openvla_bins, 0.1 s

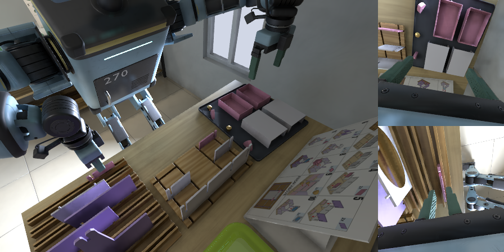R -276 116 569, 2 66 75, -70 -53 48, 22. L 243 -183 596, 4 68 73, 81 -45 38, 110. Base. Camera 1322, -4 -68 -73

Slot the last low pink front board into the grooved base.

128 129 129 130 130 127 50 128 128 128 128 128 128 255 128 128 128
